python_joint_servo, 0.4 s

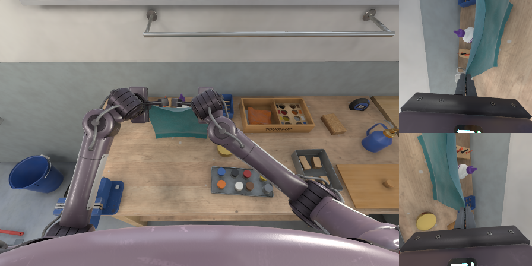R joints 28 13 -51 102 23 -82 -60, 584 -19 239, 67 0 -74, 74 0 67, 2. L joints 10 15 -7 112 -33 -75 -43, 584 192 239, 67 1 -74, -74 0 -67, 2. Torso joints 920. Base. Head 0 56. Camera 127 1 739, 56 0 -83, 0 -100 0
right.servo_j([0.491, 0.227, -0.884, 1.775, 0.393, -1.435, -1.054])
right.gripper.move(0.002)
left.servo_j([0.167, 0.259, -0.130, 1.955, -0.579, -1.314, -0.758])
left.gripper.move(0.002)
torso.move(0.920)
base.move(0.000, 0.000, 0.000)
head.move(-0.001, 0.978)

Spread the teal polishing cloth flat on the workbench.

right.servo_j([0.486, 0.282, -0.949, 1.838, 0.424, -1.456, -1.014])
right.gripper.move(0.000)
left.servo_j([0.096, 0.279, -0.126, 2.026, -0.577, -1.311, -0.741])
left.gripper.move(0.000)
